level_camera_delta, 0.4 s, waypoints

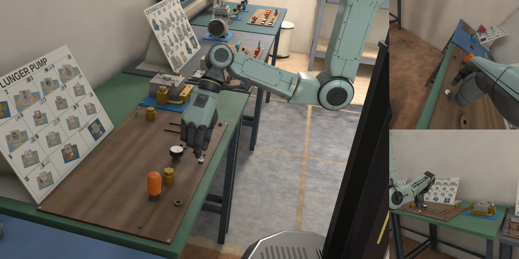R 52 601 983, 1 100 0, -45 1 -90, 12, tips 19 34 148, 21 78 150, 8 52 89, -13 48 80. Base. Camera 1458, 3 48 88, 100 -6 0

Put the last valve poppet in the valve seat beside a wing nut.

R500530500499500501500t500500500i500500500m500500500r500500500
